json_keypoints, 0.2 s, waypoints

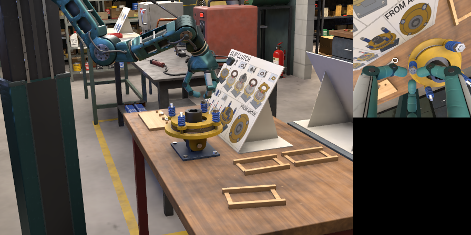R 419 341 158, 2 2 -100, 9 -100 -2, 23, tips 0 -20 137, 17 10 136, -17 10 136. Base. Camera 1456 -641 529, -74 61 -29, 65 76 -4
{"arm": {"points": [417.1, 339.0, 277.8, 417.3, 362.5, 158.2, 421.3, 320.0, 157.5], "thumb": [0.0, -20.1, 136.7], "index": [16.8, 9.7, 136.3], "middle": [-16.9, 9.8, 136.4]}, "base": [0.0, 0.0, 0.000]}

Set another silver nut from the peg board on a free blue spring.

{"arm": {"points": [389.4, 327.8, 288.4, 400.9, 368.5, 173.4, 408.0, 320.1, 167.5], "thumb": [0.0, -23.0, 136.6], "index": [20.4, 11.6, 136.4], "middle": [-20.6, 11.7, 136.6]}, "base": [-0.7, 0.0, 0.000]}
